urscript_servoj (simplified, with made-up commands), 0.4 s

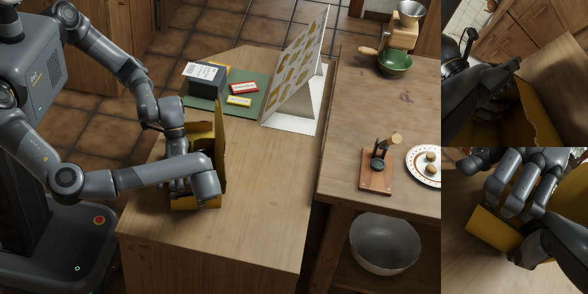R joints 60 41 -52 66 104 -78 -76, 632 -138 826, 5 0 -100, -23 97 -1, 4, tips 17 37 123, 24 57 124, 6 59 124, -14 61 121. L joints 41 17 -45 100 42 -69 -10, 549 -104 865, 17 -2 -99, -31 95 -8, 0, tips 66 -95 80, 27 -81 105, 6 -85 111, -16 -79 106. Torso joints 595. Base. Camera 861 -1195 2179, -12 69 -72, 98 21 4
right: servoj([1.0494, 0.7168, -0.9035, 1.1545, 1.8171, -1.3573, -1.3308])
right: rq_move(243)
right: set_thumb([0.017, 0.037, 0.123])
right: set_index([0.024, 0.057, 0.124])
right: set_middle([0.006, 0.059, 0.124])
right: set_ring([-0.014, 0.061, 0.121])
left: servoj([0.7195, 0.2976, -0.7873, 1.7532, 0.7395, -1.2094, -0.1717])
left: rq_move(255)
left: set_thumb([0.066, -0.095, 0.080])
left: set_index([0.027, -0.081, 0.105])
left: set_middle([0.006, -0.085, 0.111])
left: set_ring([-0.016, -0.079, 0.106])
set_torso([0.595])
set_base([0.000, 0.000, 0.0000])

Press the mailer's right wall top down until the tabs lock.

right: servoj([1.0506, 0.7116, -0.9042, 1.1465, 1.8182, -1.3602, -1.3296])
right: rq_move(255)
right: set_thumb([0.020, 0.052, 0.118])
right: set_index([0.024, 0.049, 0.121])
right: set_middle([0.006, 0.055, 0.122])
right: set_ring([-0.015, 0.058, 0.120])
left: servoj([0.7786, 0.2781, -0.7959, 1.7065, 0.7741, -1.3000, -0.1521])
left: set_thumb([0.067, -0.095, 0.079])
left: set_index([0.027, -0.082, 0.105])
left: set_middle([0.006, -0.072, 0.112])
set_torso([0.594])
set_base([0.000, 0.000, 0.0001])
